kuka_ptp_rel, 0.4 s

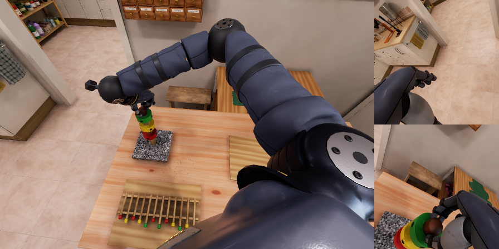R joints 93 25 -109 97 61 -94 128, 567 -150 288, 0 1 -100, 59 -80 -1, 25, tips 14 26 125, 24 66 126, 6 65 126, -10 40 66, -21 39 60. L joints 54 68 -19 113 70 -97 28, 496 384 507, 0 0 -100, -100 0 0, 96, tips 15 12 123, 21 -106 124, 4 -106 125, -13 -107 122, -28 -104 102. Torso joints 810. Base. Head -35 53. Camera 110 -43 773, 49 -35 -80, -58 -81 0

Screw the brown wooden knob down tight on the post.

R: PTP_REL {A1 0.29, A2 -1.10, A3 -0.01, A4 -1.40, A5 1.84, A6 -1.44, A7 2.24}
R: GRIP(7.8)
R: SET_thumb({thumb_x 2.6, thumb_y 23.9, thumb_z -12.7})
R: SET_index({index_x -2.4, index_y -13.1, index_z -5.8})
R: SET_middle({middle_x -0.3, middle_y -11.5, middle_z -5.9})
R: SET_ring({ring_x 0.1, ring_y 0.0, ring_z -3.6})
R: SET_little({little_x 1.0, little_y 0.4, little_z -4.3})
L: PTP_REL {A1 0.59, A2 -0.20, A3 -0.08, A4 -0.30, A5 0.08, A6 -0.43, A7 -0.17}
SET_torso({t1 -2.8})
